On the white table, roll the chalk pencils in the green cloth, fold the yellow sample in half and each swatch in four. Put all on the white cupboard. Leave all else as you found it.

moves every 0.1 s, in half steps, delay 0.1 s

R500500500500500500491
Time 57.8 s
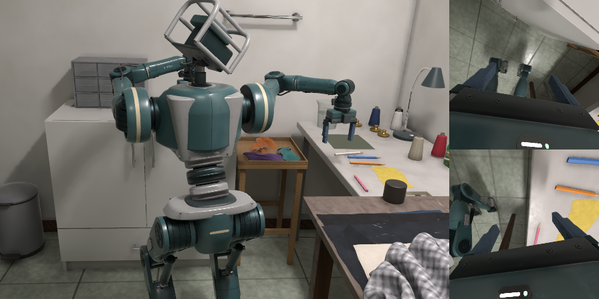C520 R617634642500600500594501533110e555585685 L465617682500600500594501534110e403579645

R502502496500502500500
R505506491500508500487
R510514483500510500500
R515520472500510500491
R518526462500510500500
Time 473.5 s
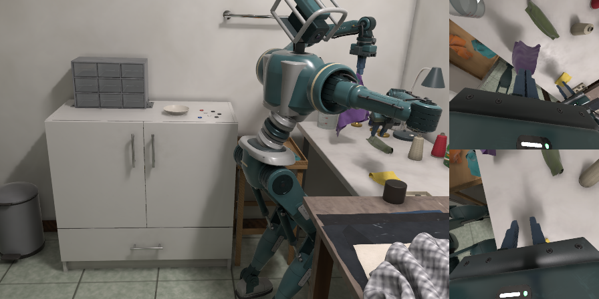C520 R659629652499583555600500503025e650580547 L655578719500600500551500414002e601543767

R502506534512502501500 L500504498500536500500
R500508534512502501500e514506512 L500506498500534500500
R500506532514502500500 L500506498500534500500
R502506532514500498500 L500506500500536500500e500500500
R502508532512500501500 L500506500500536500500e494492501
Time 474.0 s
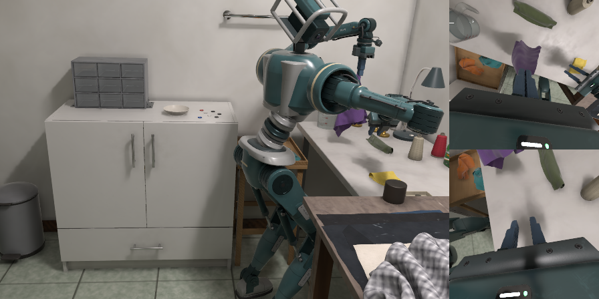C520 R660630661499576565600500501025e654582551 L655579719500600499519499402002e602546768

R500508532512502501500 L500504500500534500500e494488499
R500508532512502501500 L500506500500534500500
R502508530514502500500 L500506498500536498500
R501506528514502500500 L500510500500534500500
R501506524512502501500 L500512500500520500500
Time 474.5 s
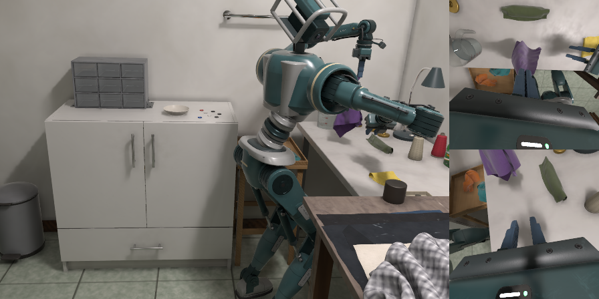C520 R660632670500567574600500500025e657586555 L655581719500600499485499401002e602545768

R501504522512502499500 L500516500
R500504518512502499500 L500522500
R500502514514500500500 L500524500500500500500
R501500510514500500500 L500520500
R501500506512502501500 L500514500
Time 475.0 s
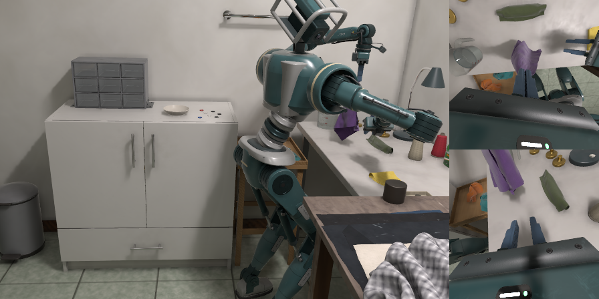C520 R660634676501558581600500499025e657591557 L655585719500600499476499403002e602548769

R500500504
L500502500
hold
hold
hold
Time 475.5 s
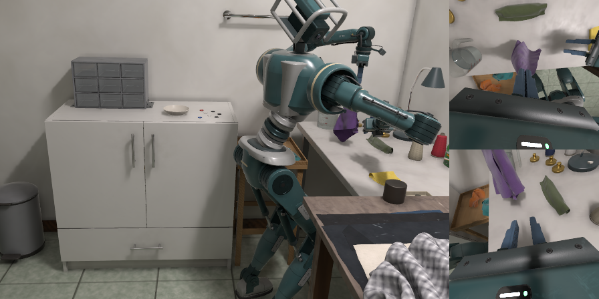C520 R660634677502553585600500498025e656592556 L655587719500600499476499403002e602549769

hold
hold
hold
hold
hold
hold
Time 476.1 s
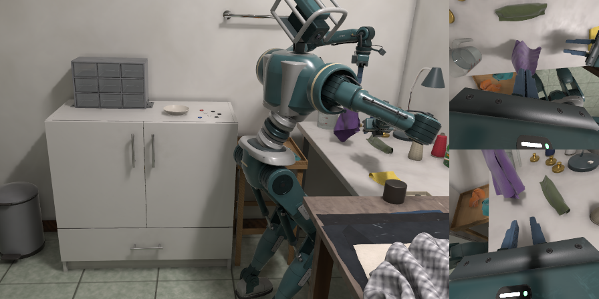C520 R660634676502554584600500498025e656592556 L655587719500600499476499403002e602549769

hold
hold
hold
hold
hold
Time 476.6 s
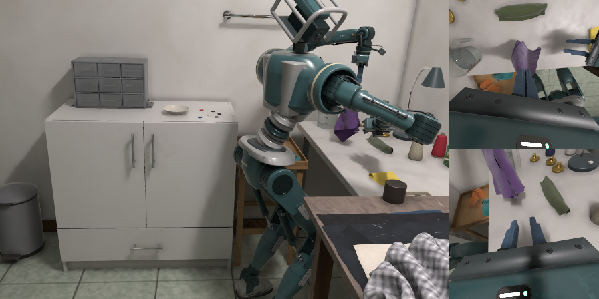C520 R660634676502554584600500498025e656592556 L655587719500600499476499403002e602549769

hold
hold
hold
hold
hold
R499502510 L500504500
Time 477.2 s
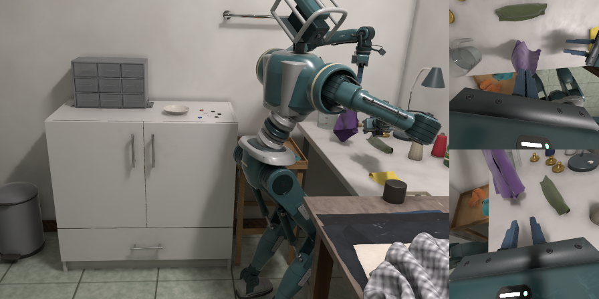C520 R660634676502554584600500498025e656592556 L655587719500600499476499403002e602549769

R496504521 L500508500
R494506535 L500510500
R491508545 L500508500e498496500
R492510547 L500508500
R493510545 L500508500
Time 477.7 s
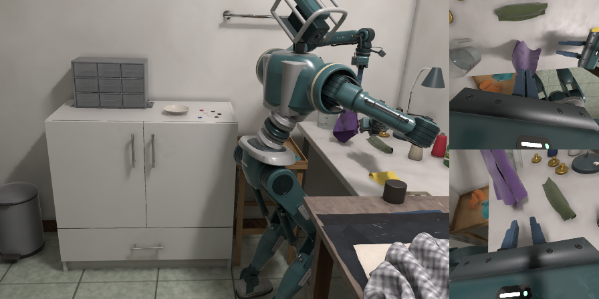C520 R659635685501554584600500498025e660597563 L655589719500600499476499403002e602549770

R492506537 L500506500
R495504527
R497502512
hold
hold
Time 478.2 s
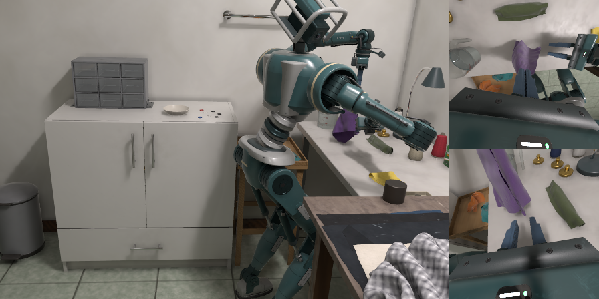C520 R658637692502554584600500498025e662602571 L655590719500600499476499403002e602549770

R502504514500500500497
R501510528500500500496
R502512536
R503512538
R502512532
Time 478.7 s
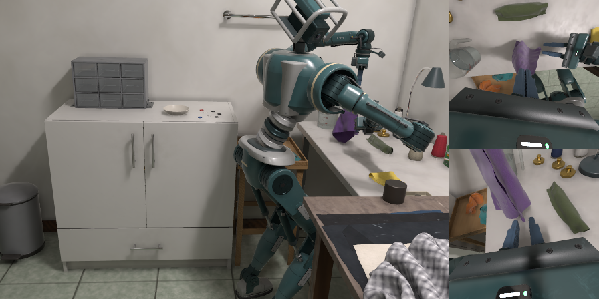C520 R658639698501554584600500498021e664605576 L655590719500600499476499403002e602549770

R501512524
R500510518
R500510516
R499508512
R499506506
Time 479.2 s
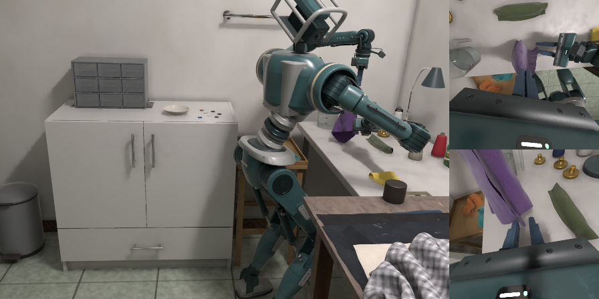C520 R658642704502554584600500498021e665608583 L655590719500600499476499403002e602549770

R500502502
hold
hold
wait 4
R498502504e504496503
R499506508
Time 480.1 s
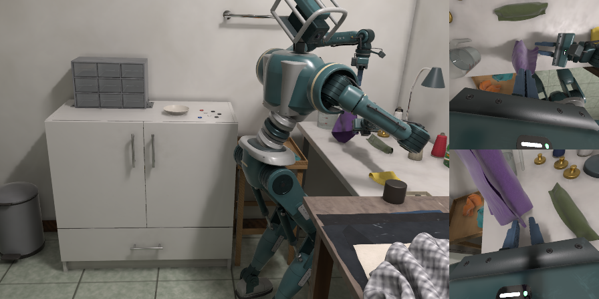C520 R658642705502554584600500498021e664609584 L655590719500600499476499403002e602549770

R499506508
R499504506500500500496
R497502504
hold
R498500500
